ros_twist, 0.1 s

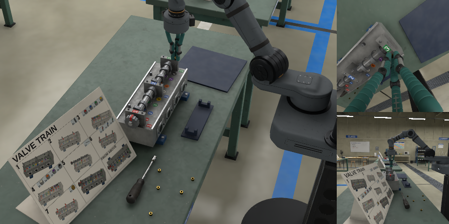R 615 -156 173, 0 0 -100, 6 -100 0, 8. Base. Camera 57 1404 1320, 27 -70 -66, -93 -36 1

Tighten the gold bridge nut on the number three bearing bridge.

twist: {linear: {x: 0.002, y: -0.004, z: 0.000}, angular: {x: 0.00, y: -0.02, z: -0.03}}
gripper: {position: 0.019}
cmd_vel: {linear: {x: 0.000, y: 0.000}, angular: {z: 0.00}}
